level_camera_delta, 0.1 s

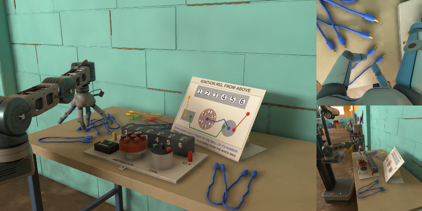R -353 470 1372, 0 100 -1, -10 -1 -99, 25, tips 0 -22 158, 124 0 138, 0 22 157, -124 0 138. Base. Camera 529, -1 27 96, 100 2 0

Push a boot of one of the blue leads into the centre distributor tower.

R511527501501501500501t500499500i500500500m500500500r500500500
